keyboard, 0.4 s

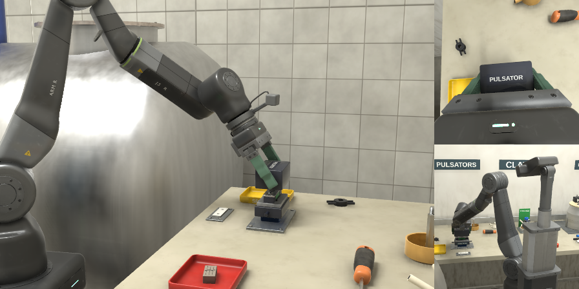R 127 266 1076, 53 83 -17, -31 0 -95, 95. Camera 367, 0 18 98, 100 0 0

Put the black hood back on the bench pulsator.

> f9 x10
